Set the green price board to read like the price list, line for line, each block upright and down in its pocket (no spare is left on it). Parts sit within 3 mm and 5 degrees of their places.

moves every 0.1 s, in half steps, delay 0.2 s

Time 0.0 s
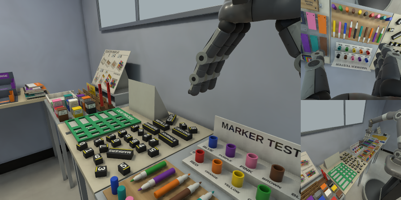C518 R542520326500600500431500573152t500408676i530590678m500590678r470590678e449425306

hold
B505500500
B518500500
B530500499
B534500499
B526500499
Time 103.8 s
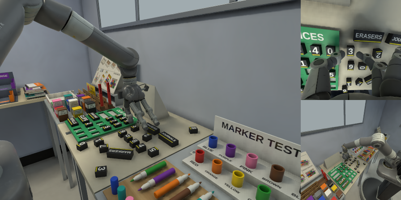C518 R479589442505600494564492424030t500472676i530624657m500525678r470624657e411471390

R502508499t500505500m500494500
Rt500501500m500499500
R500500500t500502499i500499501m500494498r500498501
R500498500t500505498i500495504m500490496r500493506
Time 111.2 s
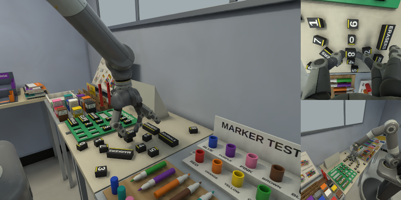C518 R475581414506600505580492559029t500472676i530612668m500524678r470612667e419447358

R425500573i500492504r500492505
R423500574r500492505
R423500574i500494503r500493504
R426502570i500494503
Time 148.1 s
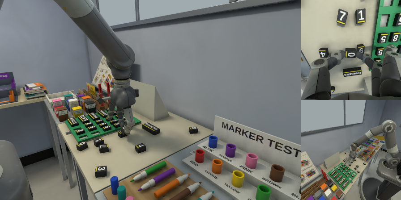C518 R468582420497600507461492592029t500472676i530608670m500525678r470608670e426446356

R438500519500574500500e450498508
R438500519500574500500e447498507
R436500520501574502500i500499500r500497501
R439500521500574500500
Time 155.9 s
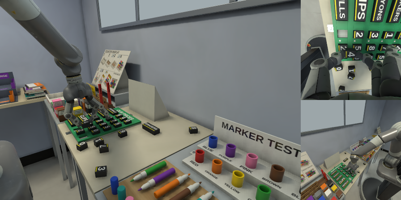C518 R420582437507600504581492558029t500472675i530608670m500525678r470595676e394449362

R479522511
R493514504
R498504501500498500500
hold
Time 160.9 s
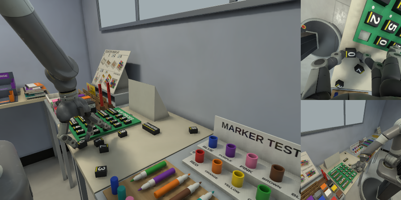C518 R430587406505600506563492578029t500472676i530611668m500525678r470615666e406440343

R486488555500524500500e475512534
R485508557498526501500i500502498r500501499
R486520550500524500500
R492524533500516500500
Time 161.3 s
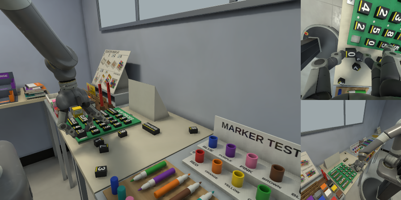C518 R427582416506600505574492567029t500472676i530603673m500525678r470605672e401442348

R496522518500508500500
R497514508
R499504503
R502498499503500501500
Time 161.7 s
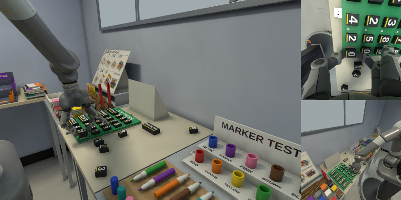C518 R425587422507600504580493559029t500472676i530602674m500525678r470603673e398446356

hold
hold
R499502498
R501504497
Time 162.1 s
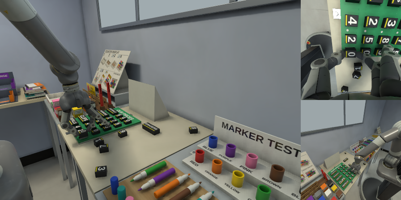C518 R425587423506600505581492559029t500472676i530602674m500525678r470603673e399445355

R501506497
R502508499
R500508500
R500506500
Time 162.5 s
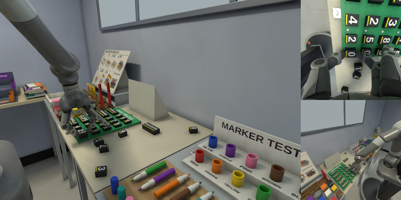C518 R425588422506600505581492559029t500472676i530602674m500525678r470603673e399446356

R500504500
R500502500
hold
hold
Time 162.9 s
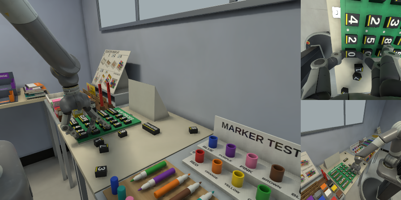C518 R425589422506600505581492559029t500472676i530602674m500525678r470603673e399446357

Rt500505499i500505497m500493498r500504498
R500502500t500502500i500502499m500498500r500501499
Rt500499500i500501500m500501500r500499500
R499500498t500498500m500502500r500499501
R499494498t500497500m500503500r500496502
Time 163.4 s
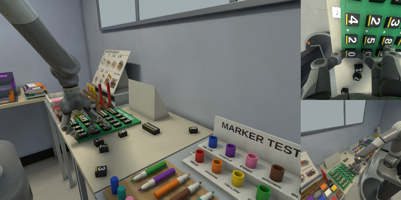C518 R425589422506600505581492559031t500472676i530603673m500526678r470603673e399446357

R501488497t500496500i500498501m500504500
R504474495t500493500i500511493m500507500r500511493
R510464493498500501500i500514491r500516489
R526460480497500504500i500512492r500518487
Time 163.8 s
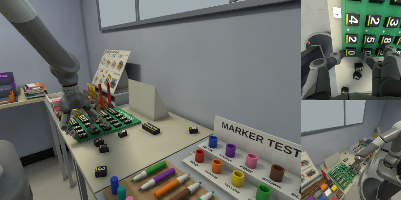C518 R425586422506600505581492559039t500467676i530604673m500530678r470602673e399445354

R542460469497500504500i500507495r500513490
R557442459496500505500i500505496m500501500r500509492
R562422454494500505500i500505496r500505495
R555426458496500505500i500505496r500503497
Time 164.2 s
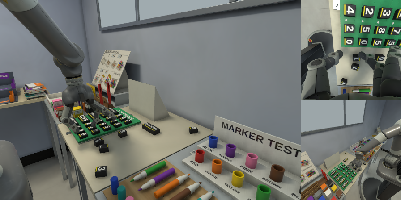C518 R434576415503600503581495559047t500463676i530615665m500534678r470622660e405441344

R543444466496500505500i500505496
R528464481i500505495
R516480492i500505495
R504492495i500505496
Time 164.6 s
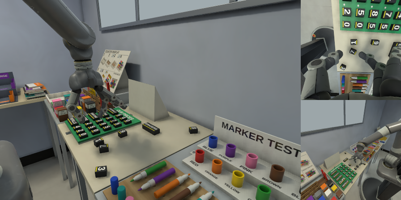C518 R444563408500600501581499559048t500463676i530620661m500535678r470625657e411438333

R502498499i500503497
R500500500i500505496
Ri500502498
hold
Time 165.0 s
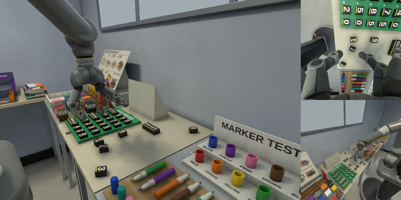C518 R444562407500600500581500559048t500463676i530623658m500535678r470625657e411437332

hold
hold
hold
hold
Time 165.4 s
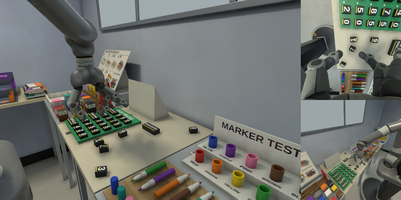C518 R444562407500600500581500559048t500463676i530624657m500535678r470625657e411437332

hold
hold
hold
hold
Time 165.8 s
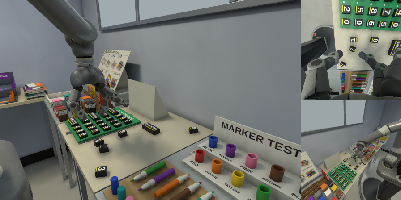C518 R444562407500600500581500559048t500463676i530624657m500535678r470625657e411437332

done
